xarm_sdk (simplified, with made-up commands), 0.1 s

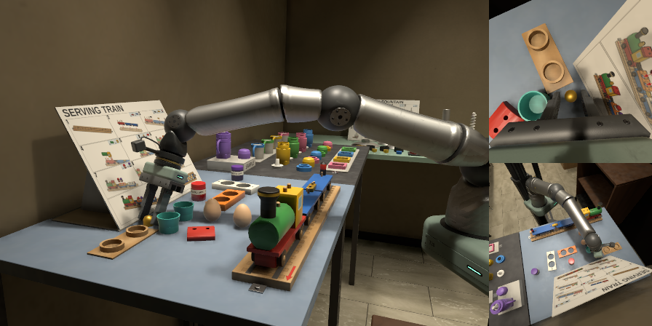R 818 -87 18, 34 26 -90, 62 -78 0, 39. Camera 742 759 318, -16 -97 -20, -99 16 1
arm.set_servo_cartesian([817.5, -87.3, 18.2, 179.7, -25.2, 38.7])
arm.set_gripper_position(304)

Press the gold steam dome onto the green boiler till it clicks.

arm.set_servo_cartesian([817.1, -88.4, 18.0, 179.8, -25.2, 38.6])
arm.set_gripper_position(110)
